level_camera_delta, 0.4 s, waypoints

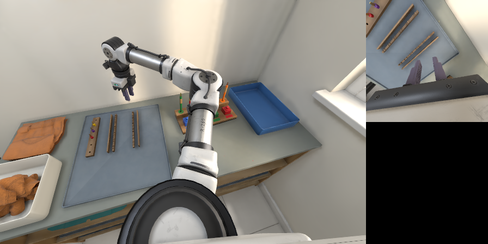R -261 452 527, -6 100 2, 26 -1 96, 28. Base. Camera 1463, 0 78 63, 100 0 0

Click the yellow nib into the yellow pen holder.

R360545469500467495500
